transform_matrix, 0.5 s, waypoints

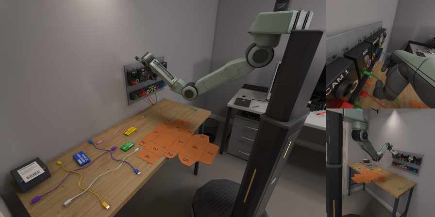R 740 291 312, 44 15 -89, 34 -94 1, 18, tips 22 30 129, 23 83 130, 8 52 89, -13 48 80. Base. Camera -364 879 689, 74 -50 -45, -56 -83 0
matrix: 0.831 0.340 0.439 0.740 0.305 -0.940 0.152 0.291 0.465 0.008 -0.885 0.312; gripper: 0.018; thumb: 0.022 0.030 0.129; index: 0.023 0.083 0.130; middle: 0.008 0.052 0.089; ring: -0.013 0.048 0.080
base: 0.000 0.000 0.000

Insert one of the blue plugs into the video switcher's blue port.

matrix: 0.677 0.644 0.356 0.668 0.573 -0.765 0.294 0.273 0.461 0.005 -0.887 0.317; gripper: 0.016; thumb: 0.023 0.031 0.129; index: 0.023 0.082 0.131; middle: 0.007 0.052 0.090
